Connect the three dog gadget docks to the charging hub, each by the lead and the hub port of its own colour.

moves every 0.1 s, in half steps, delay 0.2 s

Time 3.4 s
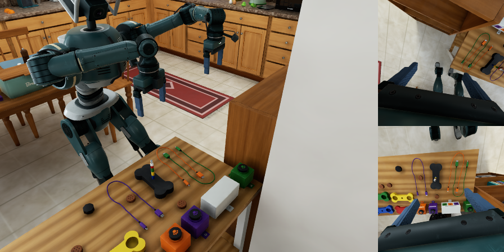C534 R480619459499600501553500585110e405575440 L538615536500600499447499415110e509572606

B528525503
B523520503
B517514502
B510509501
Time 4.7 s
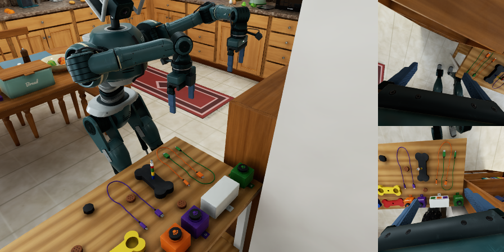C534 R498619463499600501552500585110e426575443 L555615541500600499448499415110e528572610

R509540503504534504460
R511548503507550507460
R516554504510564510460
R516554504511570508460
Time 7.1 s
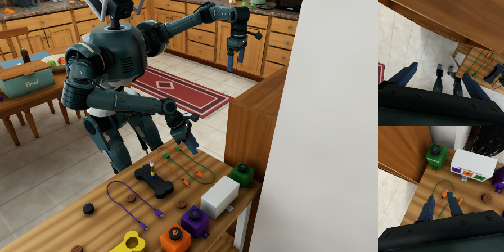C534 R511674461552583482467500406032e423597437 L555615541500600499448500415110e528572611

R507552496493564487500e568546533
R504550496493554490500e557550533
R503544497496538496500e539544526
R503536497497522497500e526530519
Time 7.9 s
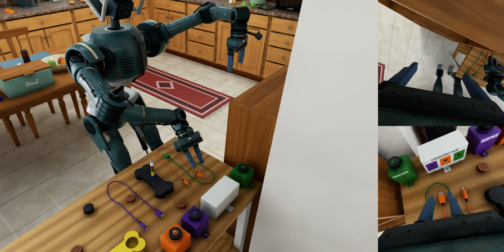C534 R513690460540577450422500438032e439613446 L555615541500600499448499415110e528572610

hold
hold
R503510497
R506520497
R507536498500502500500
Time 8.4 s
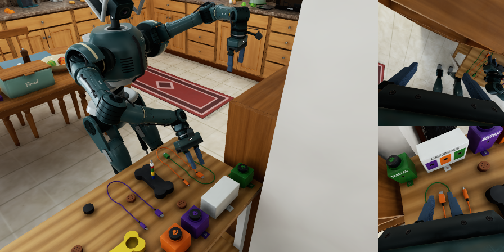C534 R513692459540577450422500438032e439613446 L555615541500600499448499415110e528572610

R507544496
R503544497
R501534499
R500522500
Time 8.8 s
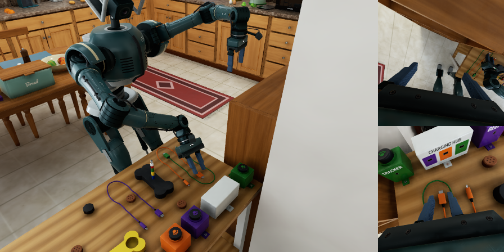C534 R514700459539577449421500438032e441618448 L555615541500600499448500415110e528572610

R500512500
hold
hold
R500504500500500500468
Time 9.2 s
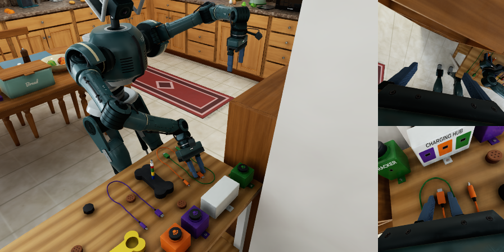C534 R514702459540576449421500438032e441620449 L555615541500600499448499415110e528572610

hold
hold
hold
hold
hold
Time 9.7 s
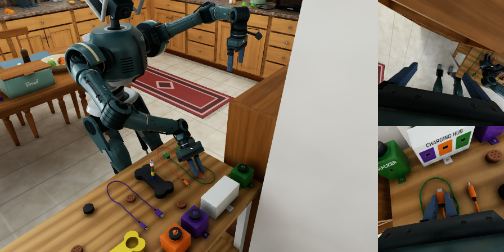C534 R514702459540576449421500438017e441620449 L555615541500600499448499415110e528572610

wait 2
R501492499
R500480494
R501460479500492500500e481466479
R499452460500482500500e467454468
R501464439500476500500e456462465
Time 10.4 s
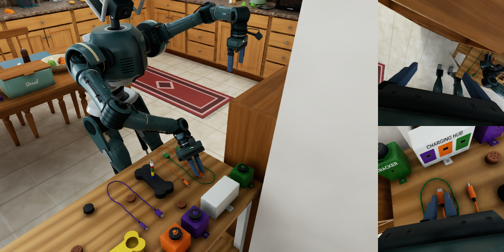C534 R515699458540577449422500438017e439617447 L555615541500600499448499415110e528572610

R500488428500476500500e450476468
R508500429500484500500e466486481
R512502439500492500500e486494492
R516502455
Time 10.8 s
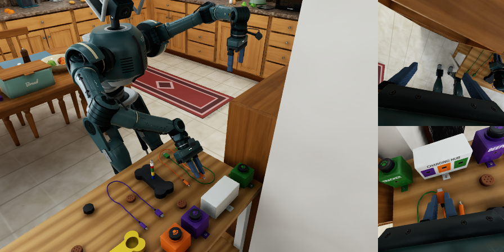C534 R515693445547577456433500426017e431611441 L555615541500600499448499415110e528572610

R515502470
R513500484
hold
R503500500
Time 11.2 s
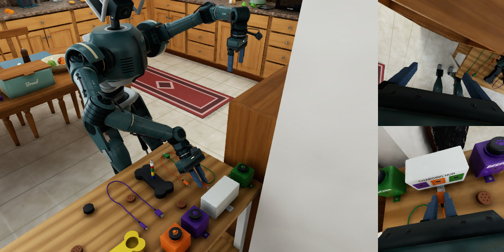C534 R518694437548577457434500425017e431611441 L555615541500600499448499415110e528572610

hold
hold
hold
R504502496
R510504493
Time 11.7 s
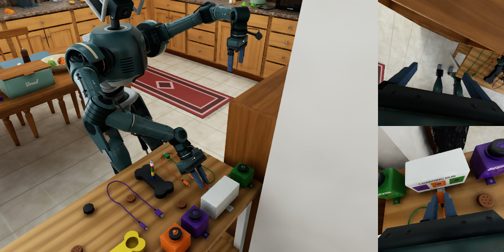C534 R518694436548577457434500425017e431611441 L555615541500600499448499415110e528572610

R513502490
R511500491
R511500491
R513500490
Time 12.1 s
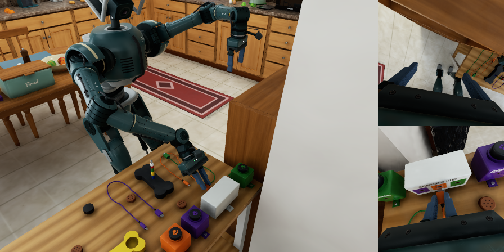C534 R521694434548577457434500425017e433612442 L555615541500600499448500415110e528572610

R518500484
R522500480
R522500480
R521500481
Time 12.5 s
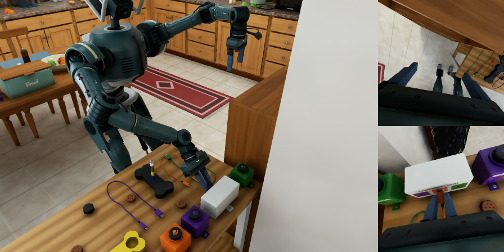C534 R523694433547577458434500425017e434612443 L554614541500600499448499415110e528572610

hold
hold
hold
R510500490
R503500497e499496499
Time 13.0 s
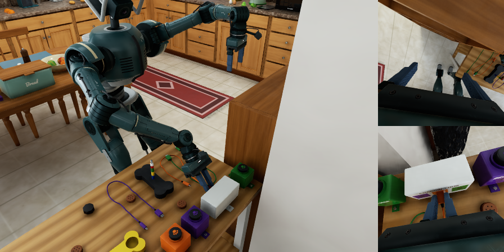C534 R523694433547578458434500425017e435612443 L554614541500600499448499415110e528572610

R500500500
R500500500499500499515
hold
hold
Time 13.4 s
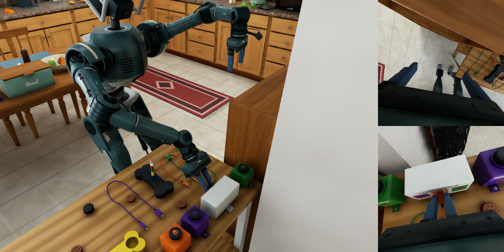C534 R523694432548577457434500425024e434611443 L555615541500600499448499415110e528572610

R499502501
R499498501
R496488501
R492476503
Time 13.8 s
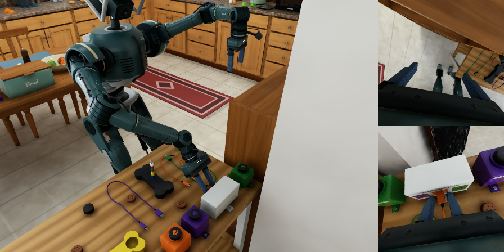C534 R523694433548577457434500425032e434611443 L555615541500600499448499415110e528572610

R476458499
R459446493
R438448481
R422462471e420468470
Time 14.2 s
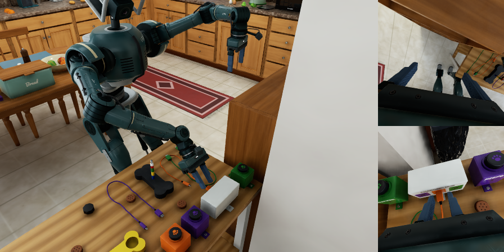C534 R518686432548576457434500425032e428607439 L555615541500600499448499415110e528572610

R415478462e412474473
R415488459e409486479
R410502457500502500500e409496484
R412506456
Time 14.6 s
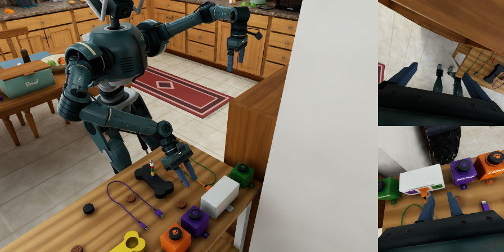C534 R499680424548576457434500425032e410602433 L555615541500600499448499415110e528572611

R415514456
R420520459e417516503
R433530466e436520505
R446534472501502501500
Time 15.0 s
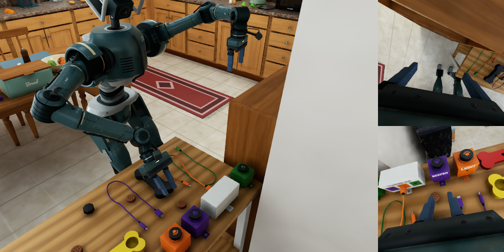C534 R481683415548576457433500426032e391603432 L555615541500600499448499415110e528572611

R466532481
R480528489
R490520496
R496510499
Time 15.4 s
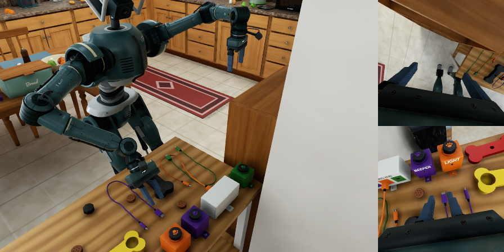C534 R474690412547577457433500426032e385606433 L555615541500600499448499415110e528572611

hold
hold
hold
R503510497
R507520496
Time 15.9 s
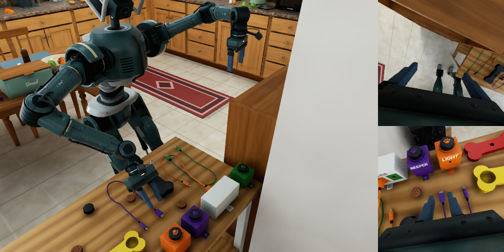C534 R474691411547577457433500426032e385606433 L555615541500600499448499415110e528572610

R508534494500502500500
R508544494
R506544497
R501534499
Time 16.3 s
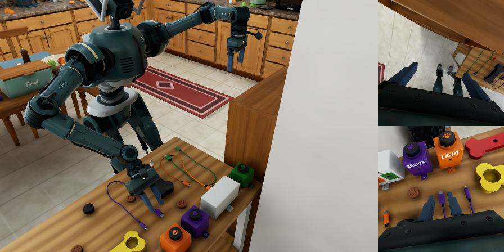C534 R475697410547577457432500427032e390609433 L555615541500600499448499415110e528572610

R500522500
R500512500
hold
hold
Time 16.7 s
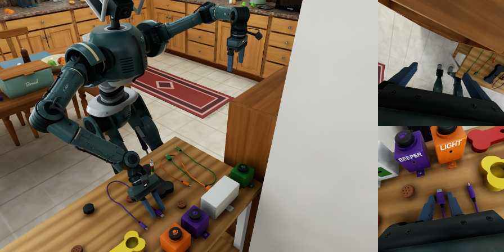C534 R476702410547577456432500427032e392612433 L555615541500600499448499415110e528572610

R500508500500500500468
hold
hold
hold
hold
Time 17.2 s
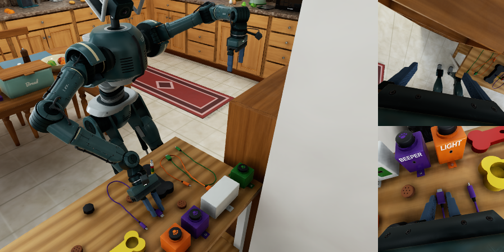C534 R476702411548576456432500427017e392612433 L555615541500600499448499415110e528572611

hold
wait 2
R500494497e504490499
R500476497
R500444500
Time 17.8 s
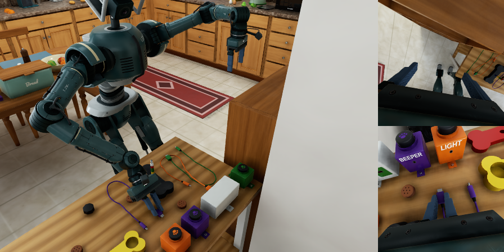C534 R476701410547576456432500427017e392611433 L555615541500600499448500415110e528572611

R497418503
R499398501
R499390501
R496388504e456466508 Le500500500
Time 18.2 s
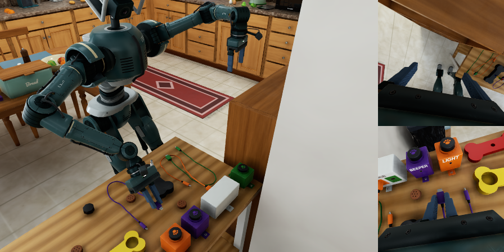C534 R475683410547576456432500427018e385605433 L555615541500600499448499415110e528572611

R493388504e462472510
R493388504e462478510
R490388504
R489388506
